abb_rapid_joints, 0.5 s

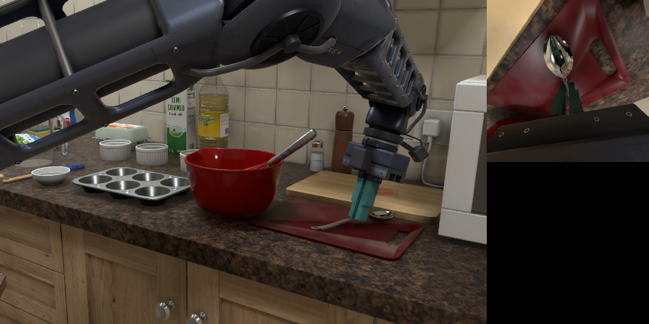R joints 10 63 59 72 -44 87 -148, 918 195 31, -28 -7 -96, 25 -97 0, 6. Camera 518 -539 311, 24 94 -23, 97 -24 2
MoveAbsJ [10.0,63.0,58.9,71.7,-43.6,87.1,-148.1], vmax, fine, tool0;
g_MoveTo 6.5;

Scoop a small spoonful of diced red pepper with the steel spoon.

MoveAbsJ [16.2,58.0,61.1,85.2,-53.6,68.2,-148.2], vmax, fine, tool0;
g_MoveTo 6.4;
